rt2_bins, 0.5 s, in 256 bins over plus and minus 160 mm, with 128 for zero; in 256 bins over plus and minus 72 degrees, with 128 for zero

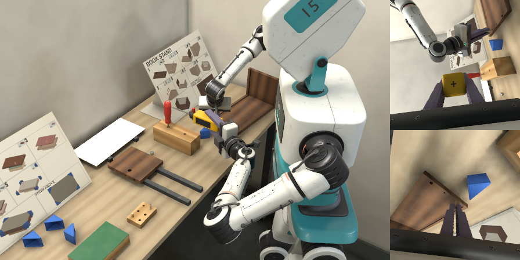R 345 -473 848, 0 -50 -86, 100 0 0, 6. L 363 -224 1020, 51 -86 0, -1 0 -100, 42. Base. Camera 322 1110 1947, 6 -80 -59, -100 -7 0

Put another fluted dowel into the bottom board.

0 128 128 110 128 128 128 255 128 128 128 128 128 128 192 128 128 128
